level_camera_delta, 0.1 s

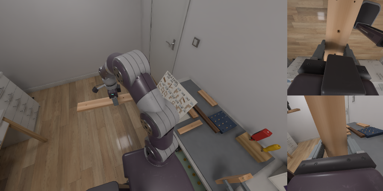R 478 751 33, -26 0 96, 96 1 26, 70. L -182 563 440, -1 100 0, 26 0 -97, 60. Base. Head 75 50. Camera 933, 0 76 64, 100 0 0

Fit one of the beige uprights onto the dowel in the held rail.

R500500500500500500490 L500499500500500501490 B513484549 E499500
